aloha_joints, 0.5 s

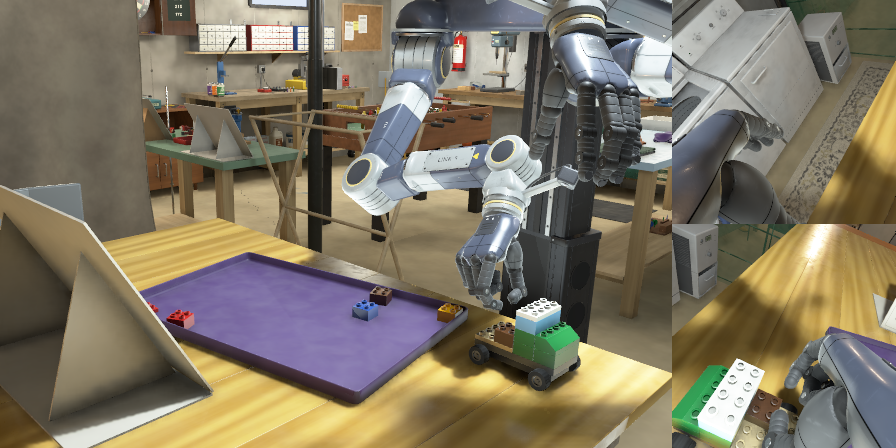R joints -31 45 -65 84 1 -84 93, 317 267 1054, 0 33 -94, 99 16 5, 13, tips 18 27 106, 17 67 108, 6 44 68, -10 41 61, -22 39 55. L joints 82 97 -64 116 69 -108 96, 406 402 1299, 15 -7 -99, -39 -92 1, 96, tips 15 12 123, 21 -106 124, 4 -106 125, -13 -107 122, -28 -104 102. Torso joints 751. Base. Camera 1008 854 1426, -54 -80 -27, -83 56 1
[1.424, 1.697, -1.112, 2.017, 1.201, -1.884, 1.670, 1.00, 0.015, 0.012, 0.123, 0.021, -0.106, 0.124, 0.004, -0.106, 0.125, -0.013, -0.107, 0.122, -0.028, -0.104, 0.102, -0.541, 0.777, -1.138, 1.472, 0.013, -1.471, 1.622, 0.14, 0.018, 0.027, 0.106, 0.017, 0.067, 0.108, 0.006, 0.044, 0.068, -0.010, 0.041, 0.061, -0.022, 0.039, 0.055, 0.751, 0.000, 0.000, 0.000]

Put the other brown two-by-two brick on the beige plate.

[1.427, 1.695, -1.111, 2.017, 1.201, -1.883, 1.667, 1.00, 0.015, 0.012, 0.123, 0.021, -0.106, 0.124, 0.004, -0.106, 0.125, -0.013, -0.107, 0.122, -0.028, -0.104, 0.102, 0.084, 0.509, -1.400, 1.868, 0.038, -1.344, 1.220, 0.13, 0.018, 0.027, 0.106, 0.018, 0.067, 0.108, 0.006, 0.044, 0.074, -0.010, 0.041, 0.065, -0.021, 0.039, 0.060, 0.751, 0.000, 0.000, 0.000]
